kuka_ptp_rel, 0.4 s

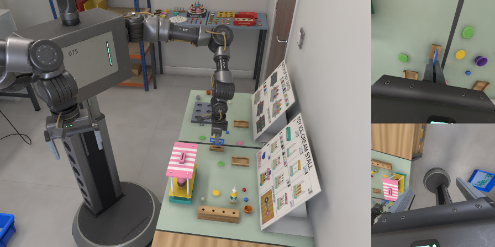R joints 139 36 -126 129 -62 27 -154, 415 -259 436, 0 0 -100, -47 -88 0, 110. L joints 80 47 -123 96 -51 -11 -13, 455 379 65, 1 0 -100, -50 87 0, 3. Torso joints 860. Base. Camera 1069 -507 1019, -53 58 -62, 74 67 -2

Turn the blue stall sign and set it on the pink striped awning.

R: PTP_REL {A1 -0.12, A2 -0.07, A3 -0.01, A4 -0.03, A5 0.04, A6 -0.10, A7 0.03}
L: PTP_REL {A1 8.74, A2 -4.57, A3 0.40, A4 9.14, A5 -6.84, A6 2.13, A7 -4.07}
L: GRIP(0.0)
